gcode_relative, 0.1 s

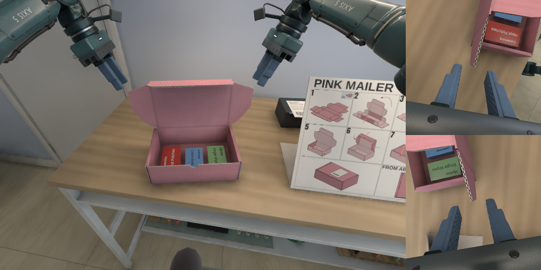R 613 -203 236, -3 39 -92, 100 0 -4, 34. L 616 184 235, -3 -38 -92, -100 1 3, 32. Base. Head -4 40. Camera 114 -6 456, 76 -5 -64, -7 -100 0

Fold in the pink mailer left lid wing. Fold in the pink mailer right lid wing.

T1 G91 G1 X-1.0 Y2.6 Z-6.2 A0.2 B-0.4 C0.2 S34.4
T2 G91 G1 X-0.2 Y-2.3 Z-6.1 A0.0 B-0.3 C-0.5 S31.9
